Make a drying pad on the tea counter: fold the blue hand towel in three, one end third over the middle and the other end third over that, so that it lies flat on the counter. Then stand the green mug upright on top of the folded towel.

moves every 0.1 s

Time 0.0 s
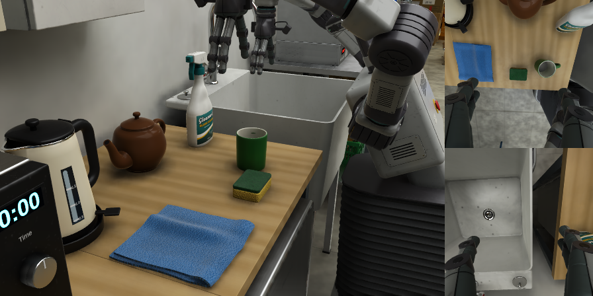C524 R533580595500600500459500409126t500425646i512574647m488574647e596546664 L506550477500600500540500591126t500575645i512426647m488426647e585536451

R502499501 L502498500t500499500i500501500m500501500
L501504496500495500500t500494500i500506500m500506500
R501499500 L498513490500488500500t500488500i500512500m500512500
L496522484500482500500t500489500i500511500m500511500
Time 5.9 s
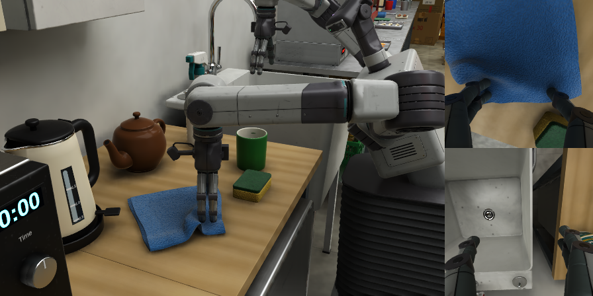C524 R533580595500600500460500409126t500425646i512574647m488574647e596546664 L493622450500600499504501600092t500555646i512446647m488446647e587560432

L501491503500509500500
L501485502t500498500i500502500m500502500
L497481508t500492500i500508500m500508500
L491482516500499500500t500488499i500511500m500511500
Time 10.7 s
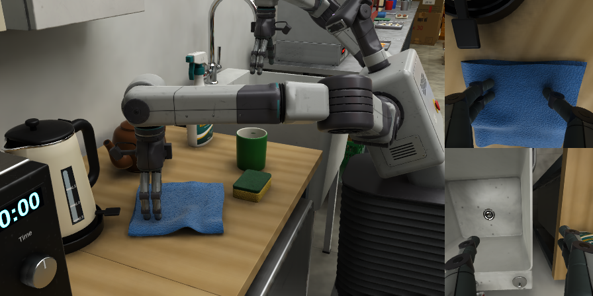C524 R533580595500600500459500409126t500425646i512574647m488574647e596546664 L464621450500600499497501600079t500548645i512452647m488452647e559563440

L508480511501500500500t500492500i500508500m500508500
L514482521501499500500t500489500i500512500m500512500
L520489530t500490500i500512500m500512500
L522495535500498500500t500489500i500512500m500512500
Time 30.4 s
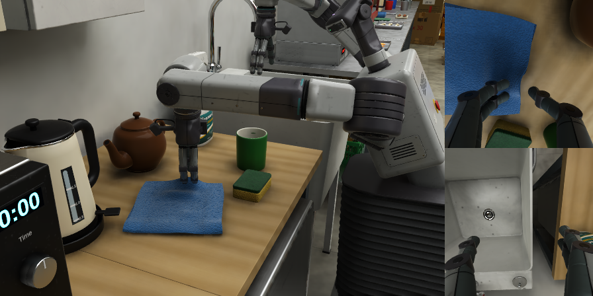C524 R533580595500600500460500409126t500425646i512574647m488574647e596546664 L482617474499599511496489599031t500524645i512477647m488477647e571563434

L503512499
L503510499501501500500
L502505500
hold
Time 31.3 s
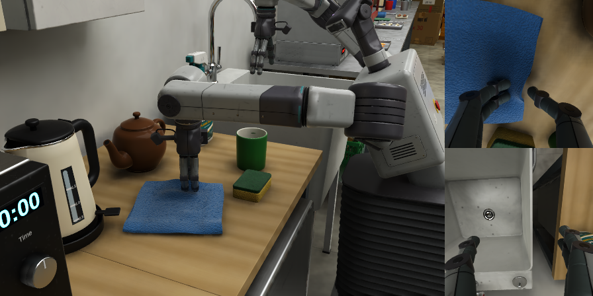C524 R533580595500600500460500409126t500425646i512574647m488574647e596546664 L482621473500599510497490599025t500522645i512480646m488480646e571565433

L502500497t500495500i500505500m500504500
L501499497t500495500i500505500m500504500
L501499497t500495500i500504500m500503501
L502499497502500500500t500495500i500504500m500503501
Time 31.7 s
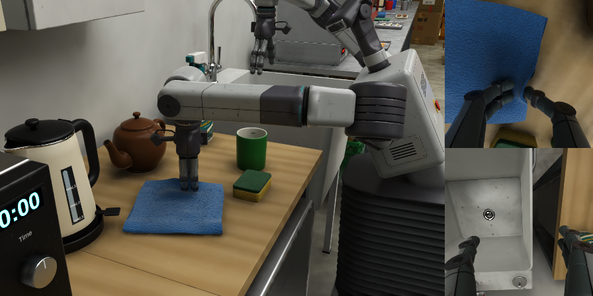C524 R533580595500600500460500409126t500425646i512574647m488574647e596546664 L482622471500600510497491599014t500516645i512485646m488485646e571565433

L502499497503500500500t500495500i500504500m500503501
L502499497503500501500t500495500i500504500m500504500
L502499498502500501500t500495500i500504500m500504500
L502499499501500500500t500495500i500504500m500504500
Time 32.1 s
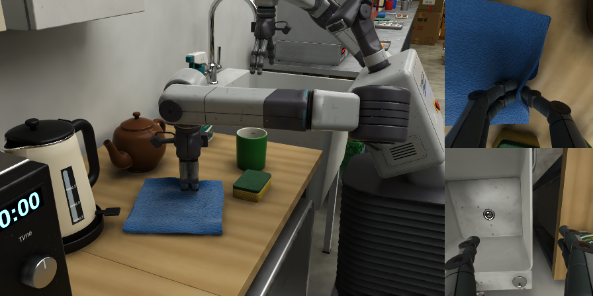C524 R533580595500600500460500409126t500425646i512574647m488574647e596546664 L482621470499599513497487599003t500510646i512490646m488490646e573566432

Lt500495500i500504501m500504501
Lt500494499i500504500m500505500
L502498500t500499499i500506500m500506500
L502494497i500507499m500502499
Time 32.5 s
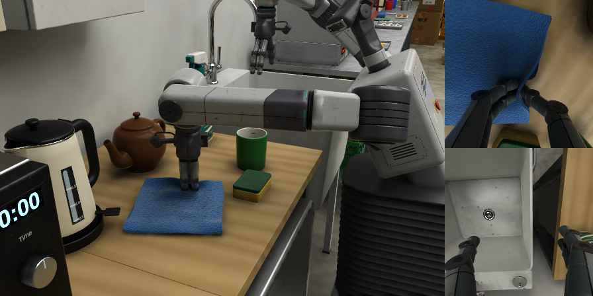C524 R533580595500600500460500409126t500425646i512574647m488574647e596546664 L482621470500599514497486599002t500510647i512492647m488491648e573566432

L502489494i500507499
L502484491t500494498i500503499m500504499
L502481489t500490496i500505497m500507497
L502481489t500486494i500508496m500510496
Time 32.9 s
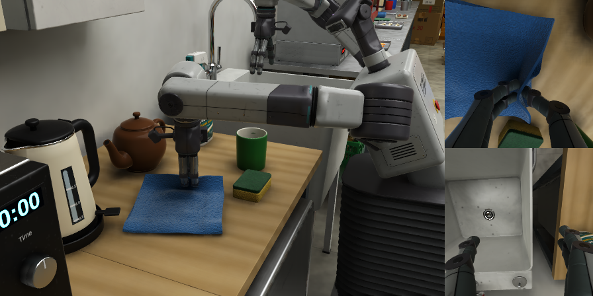C524 R533580595500600500460500409126t500425646i512574647m488574647e596546664 L482616466500599514497486599001t500511647i512494648m488493647e574565433

L502484491t500485493i500510495m500511495
L501490495m500510496
L501495498
hold
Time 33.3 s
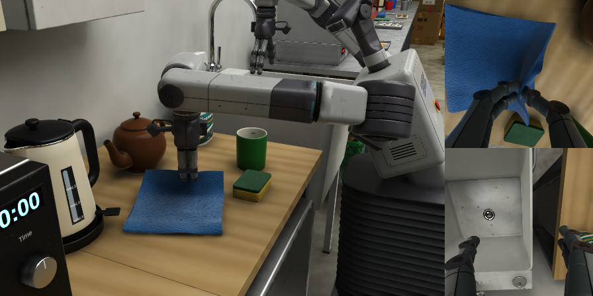C524 R533580595500600500460500409126t500425646i512574647m488574647e596546664 L482612463500599514497486599000t500510646i512494647m488493647e574564433

hold
hold
hold
L502492494502500500500
L502485487503500500500
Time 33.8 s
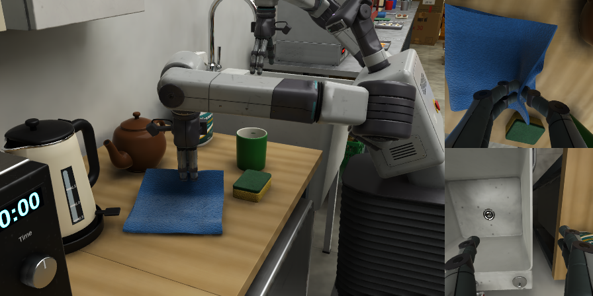C524 R533580595500600500460500409126t500425646i512574647m488574647e596546664 L482610461500599515496485599000t500510646i512494647m488493647e575564433

L502478481504500500500
L503473476505500500500
L503471471505500501500
L502472468505500501500
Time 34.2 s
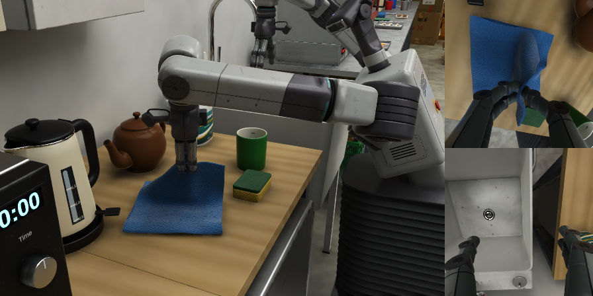C524 R533580595500600500460500409126t500425646i512574647m488574647e596546664 L483599450499597523497477597000t500510646i512494647m488493647e576564432

L502474465503500500500
L503478462502500500500
L503483460500500500500
L503486458t500486494
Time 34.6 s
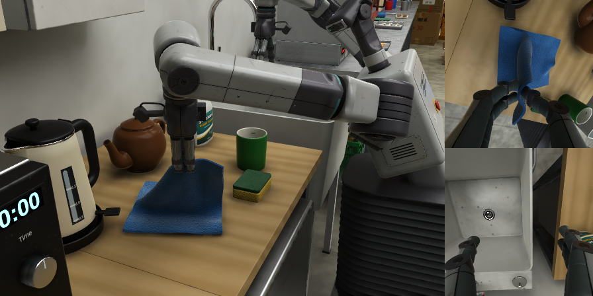C524 R533580595500600500460500409126t500425646i512574647m488574647e596546664 L483591433499597525496475597000t500510646i512494647m488493647e574563433

L503492458498500500500
L503497458497500500500
L503502459496500500500
L503507461496500500500
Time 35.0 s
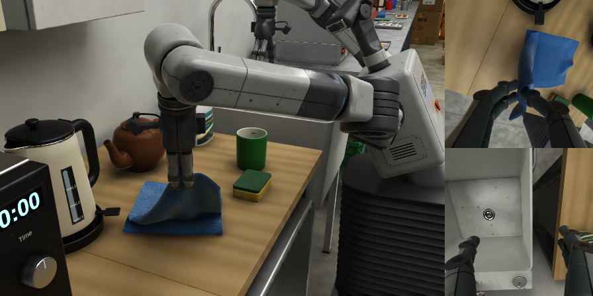C524 R533580595500600500460500409126t500425646i512574647m488574647e596546664 L484591415499598522496478597000t500510646i512494647m488494647e569563435

L503511462496500500500
L503513464495500500500
L503515467495500500500
L503517471495500500500
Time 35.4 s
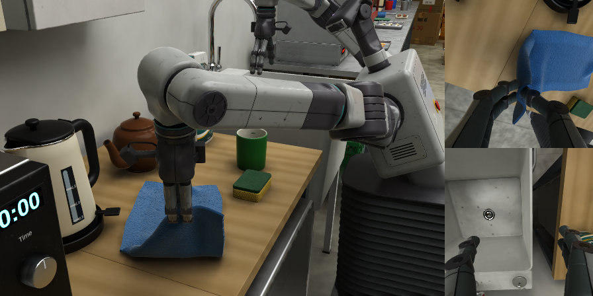C524 R533580595500600500460500409126t500425646i512574647m488574647e596546664 L485597400500599517496483598000t500510646i512494647m488493647e564566436

L503518474494500500500
L503519477493500500500
L502520479493500500500
L502520482494500500500
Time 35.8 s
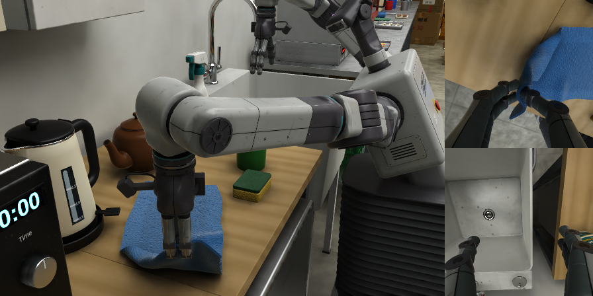C524 R533580595500600500460500409126t500425646i512574647m488574647e596546664 L485606389500600508496492600000t500510646i512494647m488493647e562569436

L503520484495500500500
L503519486496500500500
L503517489497500500500
L503516492498500500500
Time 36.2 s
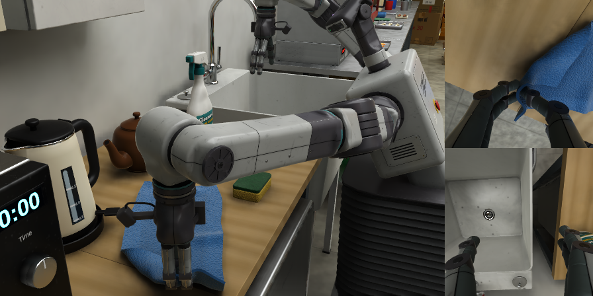C524 R533580595500600500460500409126t500425646i512574647m488574647e596546664 L485615382501600502496498600000t500510646i512494647m488493647e561573435

L502514494498500501500
L503511495499500501500t500487494i500509496
L503505497501500500500t500495497i500502498m500502498
L503500498t500509499i500489500m500489500
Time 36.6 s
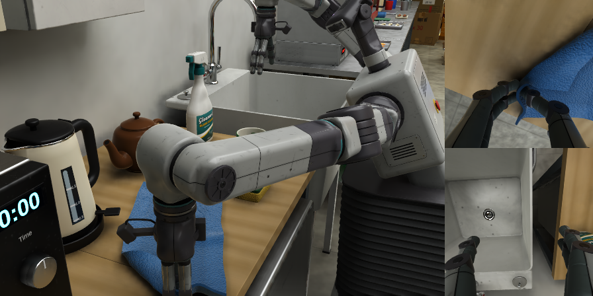C524 R533580595500600500460500409126t500425646i512574647m488574647e596546664 L485621379500600502496498600000t500510646i512493647m488492647e561576434

L503497498500500500500t500518500i500480500m500480500
L502495497498500501500t500520500i500479500m500479500
L503494497497500500500t500512500i500487500m500487500
L503493496497500500500m500495500
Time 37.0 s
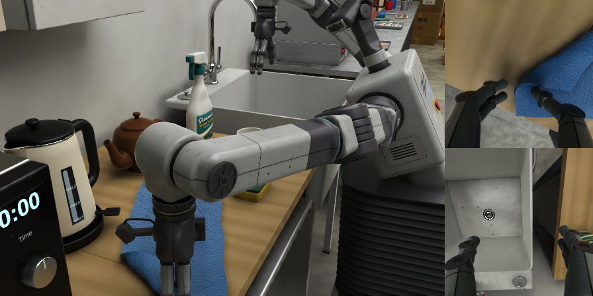C524 R533580595500600500460500409126t500425646i512574647m488574647e596546664 L485619377500600500496500600039t500529646i512473647m488473647e559575435

L503492496496500500500
L503489497496500500500
L503484502497500500500
L502480509498500500500
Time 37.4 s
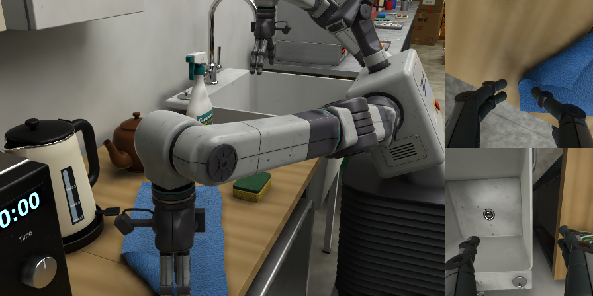C524 R533580595500600500460500409126t500425646i512574647m488574647e596546664 L485614376501600495496505600040t500529646i512473647m488472647e559573436

L502476518
L502475525499500500500
L500482535
L499491545
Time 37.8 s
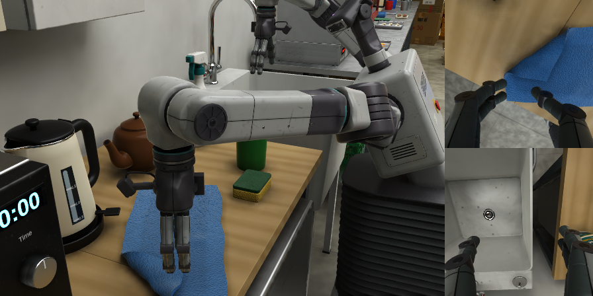C524 R533580595500600500459500409126t500425646i512574647m488574647e596546664 L484607389501600493496507600040t500529646i512473647m488472647e566566435

L498498551501500501500
L498501551502500501500
L497503551502500500500
L497503551502500500500
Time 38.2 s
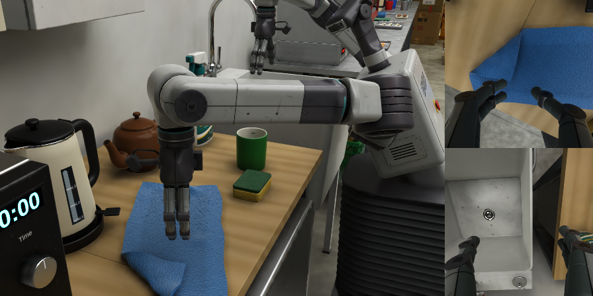C524 R533580595500600500460500409126t500425646i512574647m488574647e596546664 L482608411500600495496505600040t500529646i512473647m488472647e574562434

L497502551502500500500
L497502551502500500500
L497502551502500500500
L497502551
